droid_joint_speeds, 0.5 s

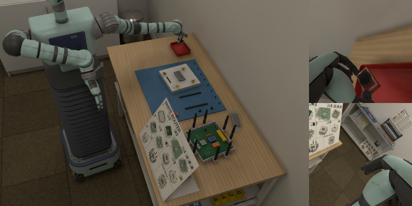R joints 124 33 -101 99 -120 77 -105, 476 41 349, 0 0 -100, 100 0 0, 81, tips 13 -10 103, 18 89 104, 3 90 105. L joints -31 40 66 63 41 -87 90, -122 802 68, 4 -2 -100, 71 -71 4, 22, tips 14 -15 91, 14 -62 91, 5 -38 53. Torso joints 322. Base. Camera 1453 -115 1405, -61 28 -74, 39 92 2

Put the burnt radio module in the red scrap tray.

[0.00, 0.00, 0.00, 0.00, 0.00, 0.00, 0.00, 0.00, 0.000, 0.000, 0.000, 0.000, 0.000, 0.000, 0.000, 0.000, 0.000, 0.05, -0.09, -0.02, -0.12, -0.01, 0.30, -0.11, 0.92, 0.000, 0.000, 0.000, 0.000, 0.000, 0.000, 0.000, 0.000, 0.000, 0.000, 0.000, 0.000, 0.000]
